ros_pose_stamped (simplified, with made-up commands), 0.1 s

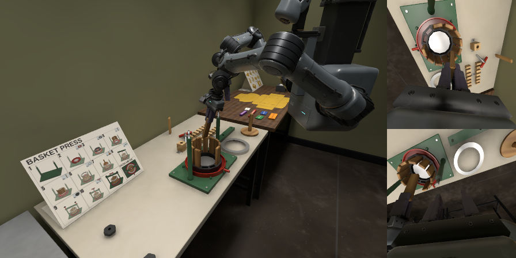R 427 -116 346, -16 14 -98, -64 -77 -1, 46. L 510 14 286, 21 -18 -96, 59 -76 27, 11. Base. Camera 516 904 664, 7 -90 -44, -100 -7 -2
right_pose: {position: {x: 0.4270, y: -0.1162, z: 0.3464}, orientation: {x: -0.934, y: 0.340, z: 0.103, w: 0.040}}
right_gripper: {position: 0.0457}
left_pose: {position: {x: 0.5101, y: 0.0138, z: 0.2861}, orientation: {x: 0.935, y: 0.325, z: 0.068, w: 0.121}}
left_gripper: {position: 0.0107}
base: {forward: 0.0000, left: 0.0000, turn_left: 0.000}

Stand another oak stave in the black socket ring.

right_pose: {position: {x: 0.4101, y: -0.1251, z: 0.3426}, orientation: {x: -0.939, y: 0.341, z: 0.036, w: 0.019}}
left_pose: {position: {x: 0.5147, y: 0.0436, z: 0.2444}, orientation: {x: 0.953, y: 0.294, z: 0.037, w: 0.061}}
left_gripper: {position: 0.0000}
base: {forward: 0.0000, left: 0.0001, turn_left: 0.000}
